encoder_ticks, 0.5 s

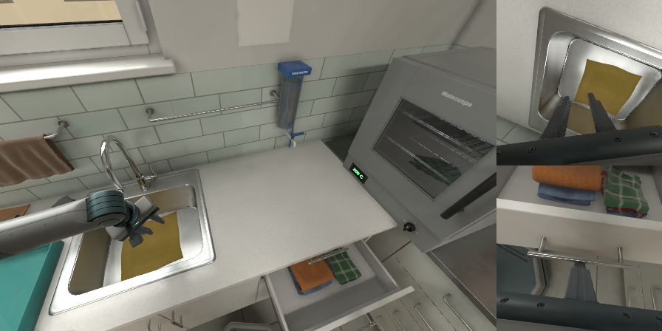R joints -14 52 -64 77 -83 -21 134, 217 -420 643, 53 20 -82, 34 -94 0, 0. L joints 30 69 -55 135 43 -79 -67, 448 354 1031, 32 1 -95, -73 65 -24, 39. Torso joints 941. Base. Head 3 45. Camera 133 4 1669, 71 4 -71, 5 -100 0
1886,2643,1324,2923,1103,1809,3572,0,2386,2832,1417,3586,2540,1151,1282,39,941,0,0,2048,2083,2559

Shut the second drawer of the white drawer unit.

1965,2625,1306,2934,1286,1840,3405,0,2385,2832,1416,3585,2538,1152,1282,39,942,0,0,2048,2083,2559
